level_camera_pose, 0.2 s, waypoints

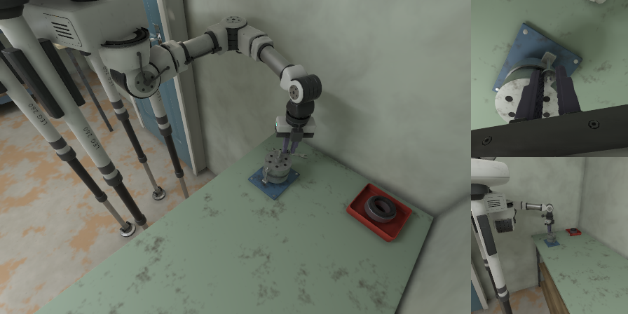R 184 518 511, 1 100 1, 100 -1 -2, 16. Base. Camera 624, 1 74 68, 100 -1 0
R546630378501600501600499498016 B500500500

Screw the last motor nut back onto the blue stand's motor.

R546630378501600501600499496006
